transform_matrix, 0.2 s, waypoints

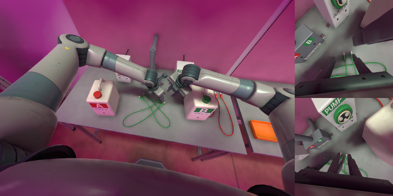R 593 -63 141, 31 17 -93, -58 -74 -33, 30. L 601 12 64, 26 -22 -94, -66 -75 0, 70. Base. Camera 128 12 727, 56 10 -82, 17 -99 0
right matrix: 0.750 -0.582 0.314 0.593 -0.648 -0.742 0.172 -0.063 0.133 -0.332 -0.934 0.141; gripper: 0.030
left matrix: 0.707 -0.659 0.255 0.601 -0.620 -0.752 -0.223 0.012 0.339 -0.001 -0.941 0.064; gripper: 0.070
base: 0.000 0.000 0.000

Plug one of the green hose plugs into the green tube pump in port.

right matrix: 0.750 -0.582 0.314 0.593 -0.648 -0.742 0.172 -0.063 0.133 -0.332 -0.934 0.142
left matrix: 0.699 -0.666 0.262 0.600 -0.624 -0.746 -0.232 0.013 0.349 -0.001 -0.937 0.046; gripper: 0.031
